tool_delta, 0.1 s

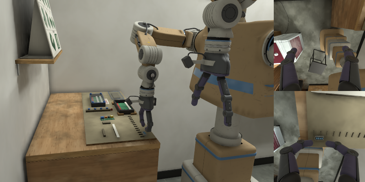R 48 377 842, 0 100 1, -28 -1 96, 31, tips 0 -24 130, 0 24 131. L 196 180 538, 0 100 0, -27 0 96, 126, tips 0 75 146, 0 -74 147. Base. Camera 413, 1 25 97, 100 -4 0

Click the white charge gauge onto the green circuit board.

R500500504500500500499t500500500i500500500 L500500500 B500500500
